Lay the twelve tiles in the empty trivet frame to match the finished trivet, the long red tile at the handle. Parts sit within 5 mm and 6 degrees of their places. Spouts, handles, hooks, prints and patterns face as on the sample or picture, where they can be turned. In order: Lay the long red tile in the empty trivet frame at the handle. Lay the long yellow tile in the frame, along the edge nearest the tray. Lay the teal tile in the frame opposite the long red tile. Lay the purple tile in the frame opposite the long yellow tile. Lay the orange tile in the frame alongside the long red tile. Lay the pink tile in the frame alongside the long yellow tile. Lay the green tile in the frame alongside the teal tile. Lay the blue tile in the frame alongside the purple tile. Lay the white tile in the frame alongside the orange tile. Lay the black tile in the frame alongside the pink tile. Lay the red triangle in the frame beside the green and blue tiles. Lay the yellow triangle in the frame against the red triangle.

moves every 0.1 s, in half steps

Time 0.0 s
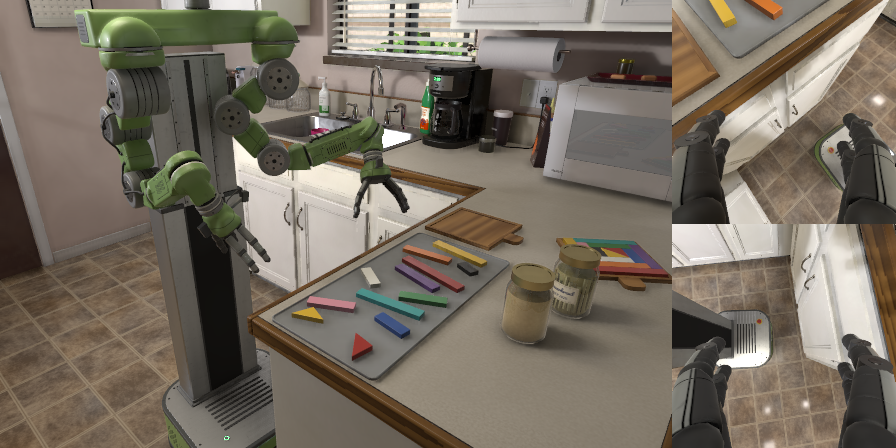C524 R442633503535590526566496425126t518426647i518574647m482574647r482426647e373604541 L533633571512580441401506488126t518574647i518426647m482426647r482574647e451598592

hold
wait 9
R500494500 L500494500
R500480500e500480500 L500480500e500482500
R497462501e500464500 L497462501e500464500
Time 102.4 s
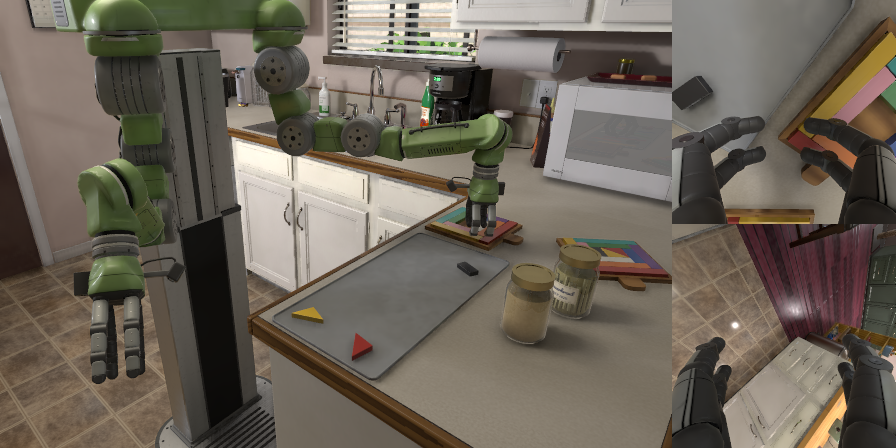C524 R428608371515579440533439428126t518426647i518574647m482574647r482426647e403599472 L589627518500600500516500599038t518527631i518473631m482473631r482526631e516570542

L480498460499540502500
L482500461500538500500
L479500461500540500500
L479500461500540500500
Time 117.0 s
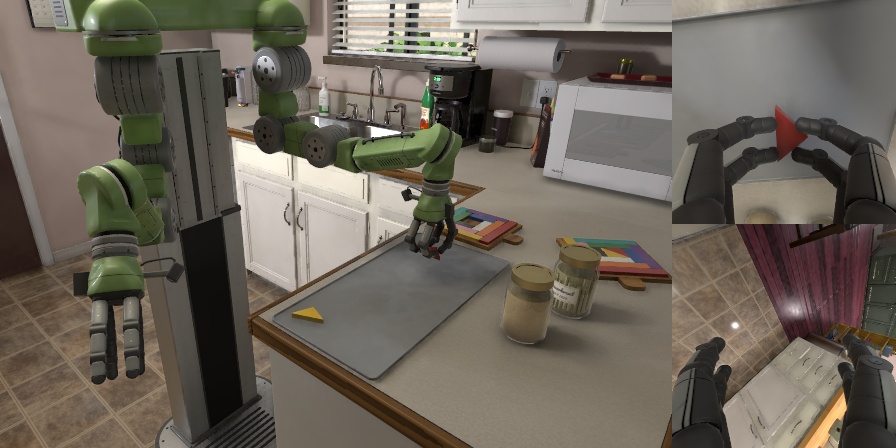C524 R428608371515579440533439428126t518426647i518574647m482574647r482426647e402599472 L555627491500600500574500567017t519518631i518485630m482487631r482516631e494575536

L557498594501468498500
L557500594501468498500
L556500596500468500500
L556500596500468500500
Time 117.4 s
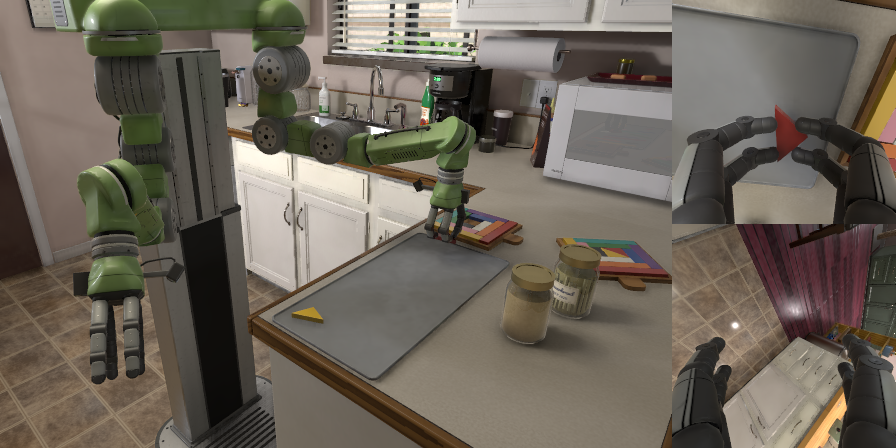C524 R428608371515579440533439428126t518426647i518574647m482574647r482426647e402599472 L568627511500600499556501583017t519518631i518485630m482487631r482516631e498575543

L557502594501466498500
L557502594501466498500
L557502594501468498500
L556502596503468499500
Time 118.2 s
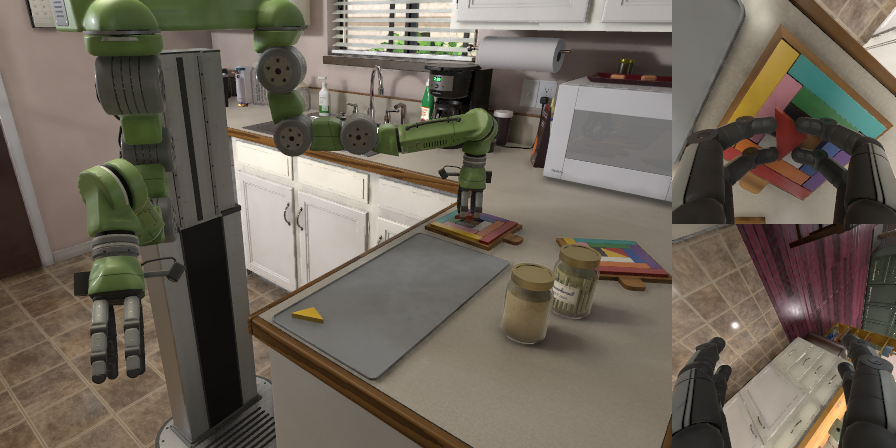C524 R428608371515579440533439428126t518426647i518574647m482574647r482426647e402599472 L592629550499600500513500599017t519518631i518485630m482487631r482516631e514572555

L537508563501478498500
L523508542501484498500
L511508523
L504504509501496498500
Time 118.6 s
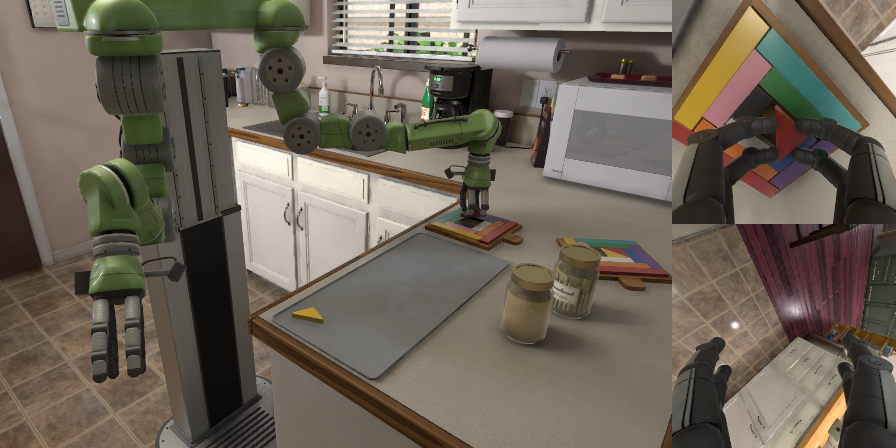C524 R428608371515579440533439428126t518426647i518574647m482574647r482426647e402599473 L597632558500600500503500600017t519518631i518485630m482487631r482516631e520570558

hold
L496498500501500498500i500509496m500510494r500487491
hold
hold
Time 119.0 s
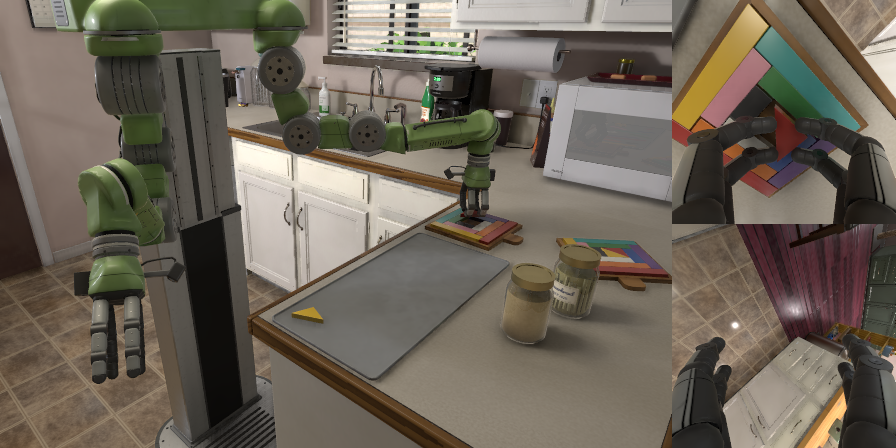C524 R428608371515579440533439428126t518426647i518574647m482574647r482426647e402599473 L597632558500600501503499600017t519518631i518485631m482487631r482516631e519571558

hold
hold
L498498499
L497498498
L497498498
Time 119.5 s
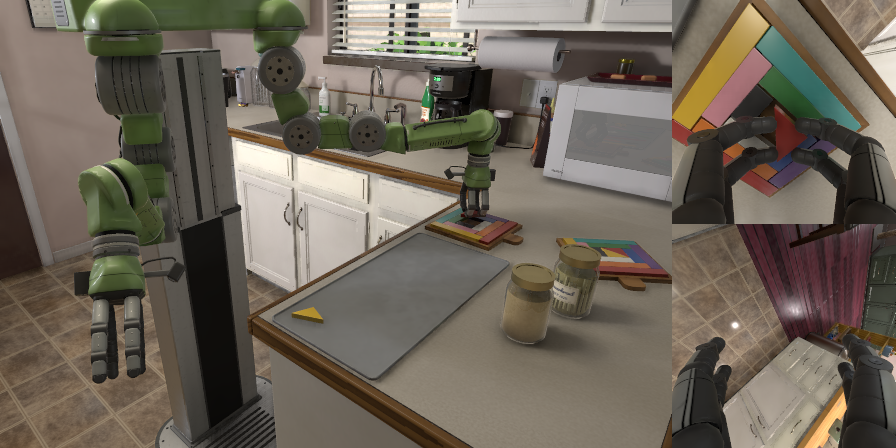C524 R428608371515579440533439428126t518426647i518574647m482574647r482426647e402599473 L597632558500600501503499600017t519518631i518485631m482487631r482516631e519571558

hold
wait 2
L497502501500498500500
L497508501
L497512501
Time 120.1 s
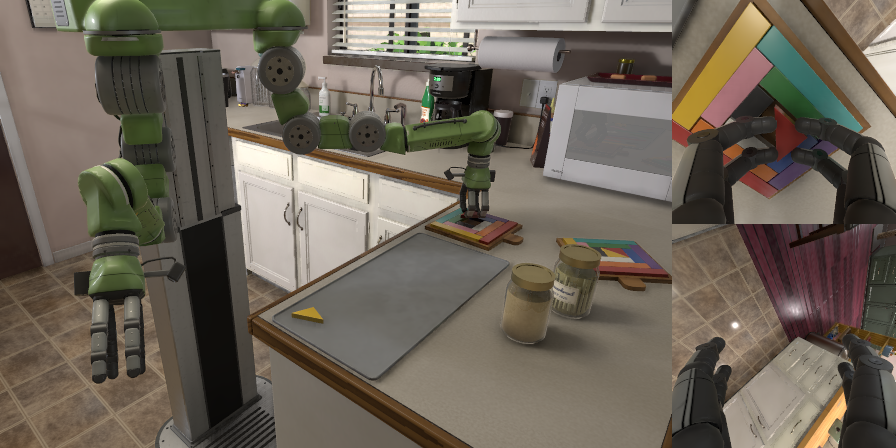C524 R428608371515579440533439428126t518426647i518574647m482574647r482426647e402599473 L597633557500600501502499600017t519518631i518485631m482487631r482516631e519571558

L497512501
L497508501
L497506501
L498504503
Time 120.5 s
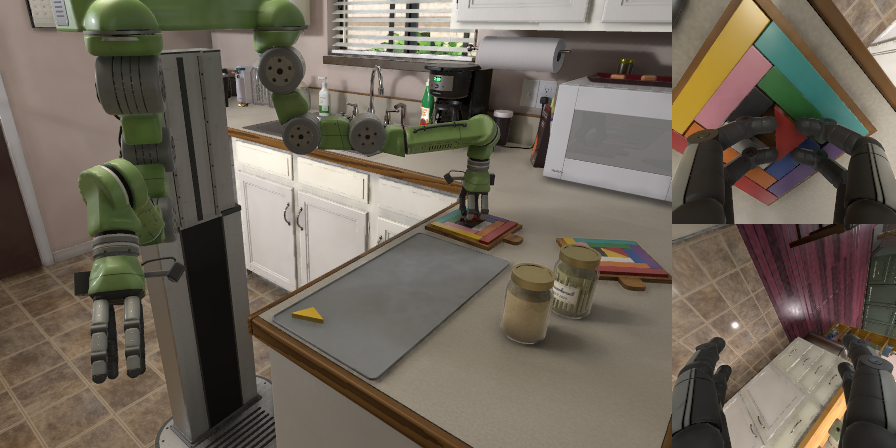C524 R428608371515579440533439428126t518426647i518574647m482574647r482426647e402599473 L597635557500600501502499600017t519518631i518485631m482487631r482516631e519572558

L498502503
hold
hold
L497500501t500497498i500505498m500506497r500493496
Lt500501500i500501500m500501500r500499500
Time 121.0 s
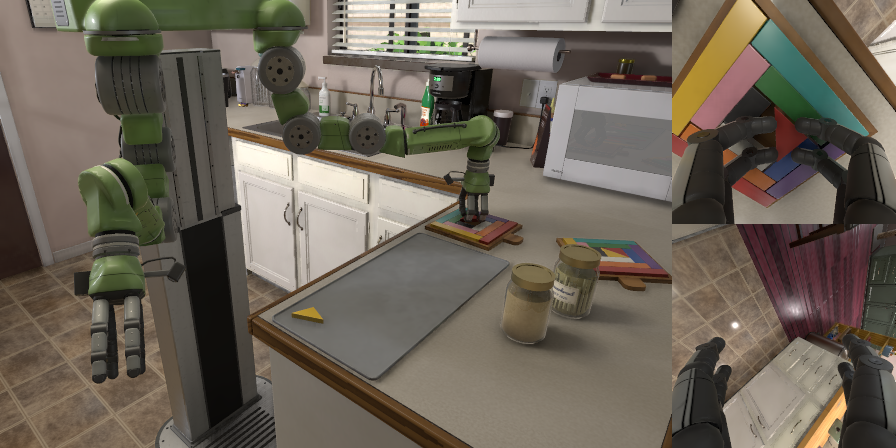C524 R428608371515579440533439428126t518426647i518574647m482574647r482426647e402599473 L597636558500600501502499600017t519518631i518485631m482487631r482516631e519573558

L497500501i500499500m500499500r500501500
Lt500502500i500498500m500498500r500502500
L498490499t500503500i500497500m500497500r500503500
L495482497t500505500i500493500m500492500r500506500e498500499
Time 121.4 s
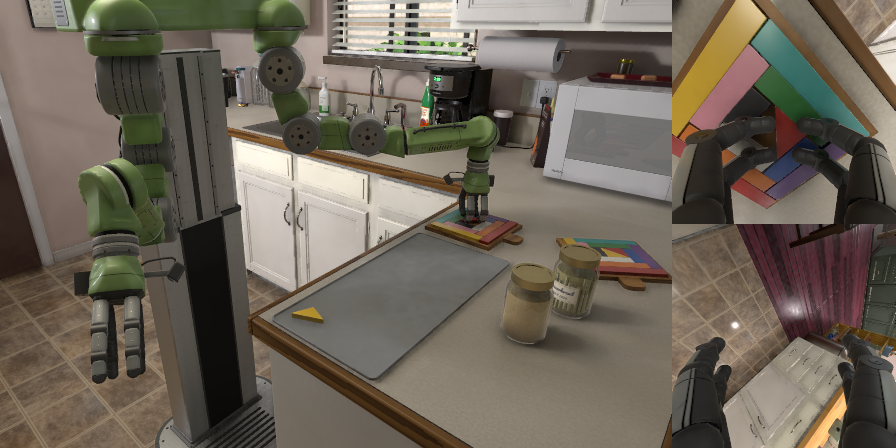C524 R428608371515579440533439428126t518426647i518574647m482574647r482426647e402599473 L597635558500600501502499600020t519520631i518484631m482485631r482518631e519572558

L484476481t500508501i500489500m500488500r500509500e488502493
L468474461500502500500t500506500
L451476435500506500500t500503500
L437482416500508500500
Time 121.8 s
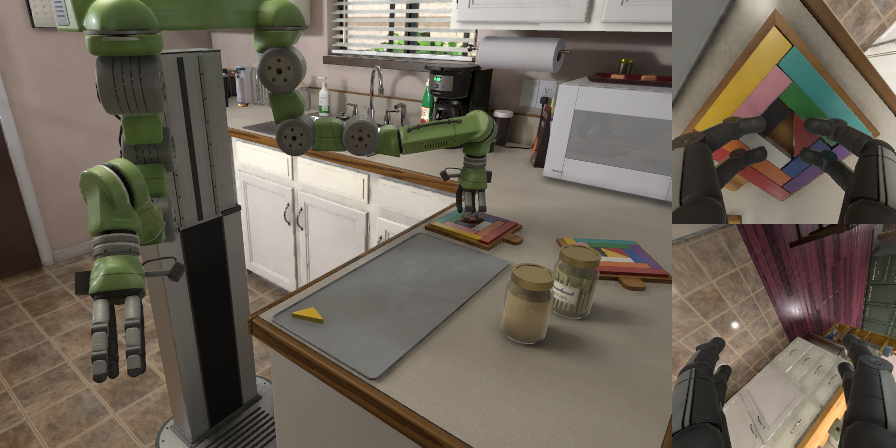C524 R428608371515579440533439428126t518426647i518574647m482574647r482426647e402599473 L591631550501600501504499600038t519527631i518474631m482474631r482526631e514573555

L431486406499506502500
L431488406499506502500
L430492407499506502500
L430494407499508502500
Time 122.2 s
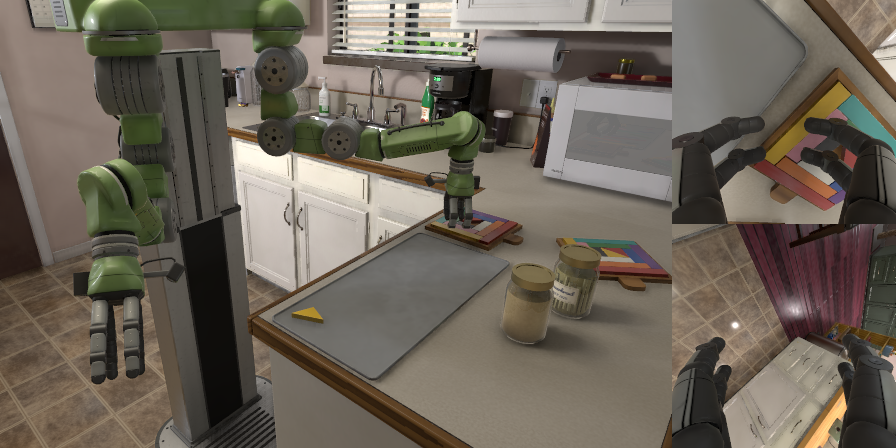C524 R428608371515579440533439428126t518426647i518574647m482574647r482426647e402599472 L577628531501600501508499600039t519527631i518473631m482473631r482526631e502574549

Re501498498 L429496409499508502500e461514476
Re500496500 L427496408499506502500e464524478
L426498410499506502500e466520479
Re500498500 L425498412499506502500e470514479
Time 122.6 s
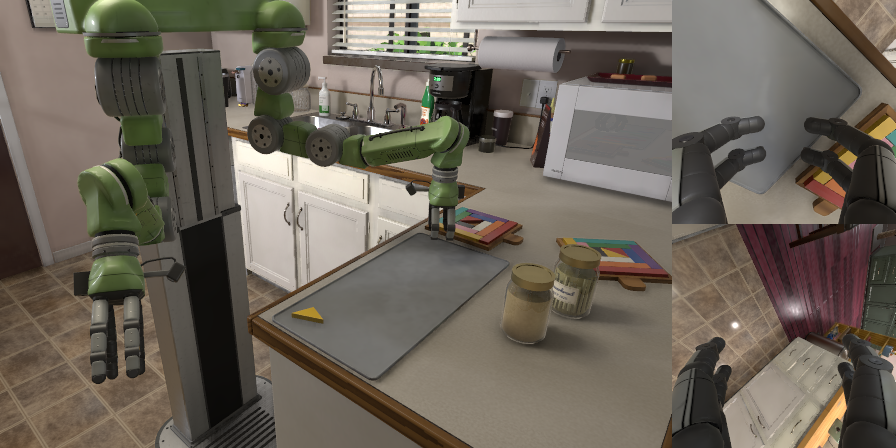C524 R428608371515579440533439428126t518426647i518574647m482574647r482426647e402598473 L563627511501600501513499599039t519527631i518473631m482473631r482526631e493577545

L423498412499506502500
L422498414499506502500
L420500416499506502500
L418500419499506502500
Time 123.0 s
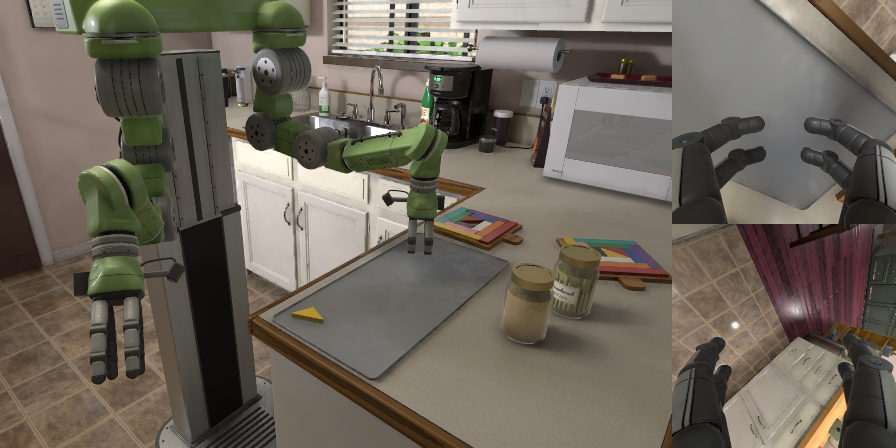C524 R428608371515579440533439428126t518426647i518574647m482574647r482426647e402598473 L546627493501600501517499598039t519527631i518473631m482473631r482526631e487578541

L417500421499506502500
L415500421497506501500
L414502423498506503500
L412502425498508503500
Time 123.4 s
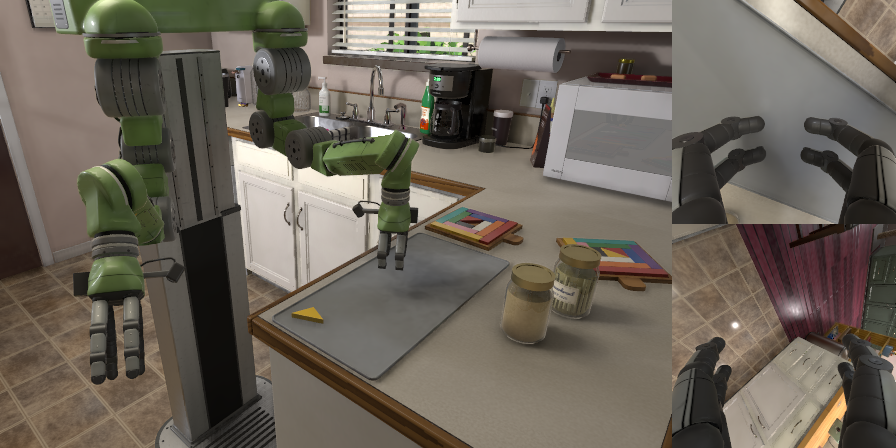C524 R428608371515579440533439428126t518426647i518574647m482574647r482426647e402598473 L529627476501600501522499598039t519527631i518473631m482473631r482526631e482576537

L411500426499508502500
L410502428499506502500
L411504431499506502500
L410504433497506501500
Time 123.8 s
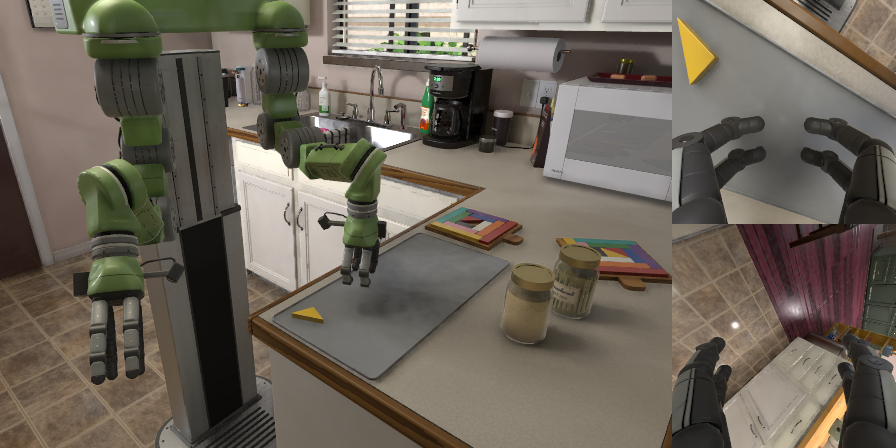C524 R428608371515579440533439428126t518426647i518574647m482574647r482426647e402598473 L510628461500600501527499596039t519527631i518473631m482473631r482526631e478575530

L407504433497506501500
L411506435499506502500
L423508445499506502500
L440508456497506501500
